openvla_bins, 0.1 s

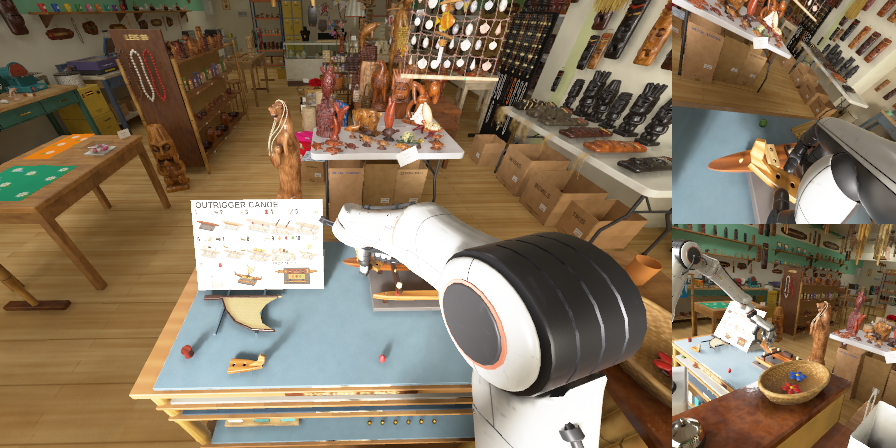R 119 133 850, 1 78 62, 67 -47 58, 12, tips 24 44 154, 24 91 156, 9 64 89, -14 61 80, -31 59 72. Base. Camera 758, 0 -78 -62

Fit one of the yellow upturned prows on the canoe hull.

126 126 132 128 117 119 0 128 128 128 128 128 128 128 128 128 128 128 128 128 128 128 128 128 128
